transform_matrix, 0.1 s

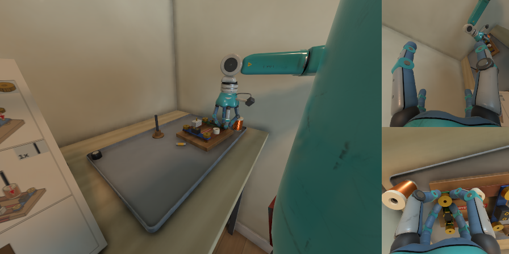R 324 -530 54, 0 0 -100, 85 53 0, 26, tips 0 -21 123, 20 0 123, 0 19 123, -20 0 123. L 339 -20 424, 28 -96 -7, -92 -25 -29, 126, tips 0 73 123, 73 0 123, 0 -73 123, -73 0 123. Base. Head -51 24. Camera 134 -72 251, 57 -71 -41, -78 -62 0
right matrix: -0.535 0.845 0.005 0.324 0.845 0.535 -0.003 -0.530 -0.005 0.003 -1.000 0.054; gripper: 0.026; thumb: 0.000 -0.021 0.123; index: 0.020 0.000 0.123; middle: 0.000 0.019 0.123; ring: -0.020 0.000 0.123
left matrix: -0.264 -0.924 0.278 0.339 -0.147 -0.246 -0.958 -0.020 0.953 -0.294 -0.071 0.424; gripper: 0.126; thumb: 0.000 0.073 0.123; index: 0.073 0.000 0.123; middle: 0.000 -0.073 0.123; ring: -0.073 0.000 0.123
base: 0.000 0.000 0.000
head: -0.898 0.418

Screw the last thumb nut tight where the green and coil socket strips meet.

right matrix: -0.535 0.845 0.004 0.324 0.845 0.535 -0.003 -0.530 -0.005 0.002 -1.000 0.053; gripper: 0.031; thumb: 0.000 -0.022 0.123; index: 0.021 0.000 0.123; middle: 0.000 0.022 0.123; ring: -0.022 0.000 0.123
left matrix: -0.265 -0.923 0.278 0.338 -0.147 -0.246 -0.958 -0.020 0.953 -0.295 -0.070 0.424
head: -0.896 0.416
